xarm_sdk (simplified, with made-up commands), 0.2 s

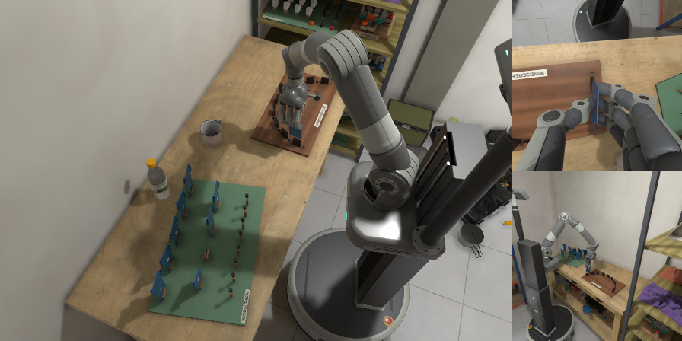R 369 -332 151, -8 18 -98, 39 91 14, 0, tips 0 -12 175, 30 9 177, 0 8 177, -30 10 177. Base. Camera 361 697 1338, 9 -55 -83, -99 -15 0
arm.set_servo_cartesian([368.7, -332.0, 151.1, 172.0, -8.4, 158.1])
arm.set_gripper_position(0)
arm.move_thumb(0.0, -11.8, 174.8)
arm.move_index(30.3, 9.3, 177.5)
arm.move_middle(0.0, 8.3, 177.2)
arm.move_ring(-30.3, 9.6, 177.4)
base.move(0.0, 0.0, 0.0)

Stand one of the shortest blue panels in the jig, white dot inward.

arm.set_servo_cartesian([368.5, -331.8, 149.1, 172.1, -8.3, 158.0])
arm.move_thumb(0.0, 2.7, 167.8)
arm.move_index(30.3, 0.6, 173.7)
arm.move_middle(0.0, 2.0, 174.4)
arm.move_ring(-30.3, 1.5, 174.0)
base.move(0.1, 0.0, 0.0)
